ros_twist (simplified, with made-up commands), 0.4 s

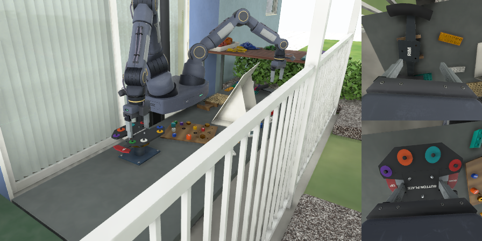R 232 -514 113, 0 0 -100, -1 100 0, 88. L 442 579 132, 0 0 -100, -21 -98 0, 100. Base. Camera 977 -1259 597, -53 75 -39, 81 58 0

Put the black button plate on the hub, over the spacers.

right_twist: {linear: {x: -0.001, y: -0.001, z: -0.026}, angular: {x: 0.00, y: 0.00, z: 0.00}}
right_gripper: {position: 0.078}
left_twist: {linear: {x: 0.000, y: 0.000, z: 0.000}, angular: {x: 0.00, y: 0.00, z: 0.00}}
left_gripper: {position: 0.100}
cmd_vel: {linear: {x: 0.000, y: 0.000}, angular: {z: 0.000}}
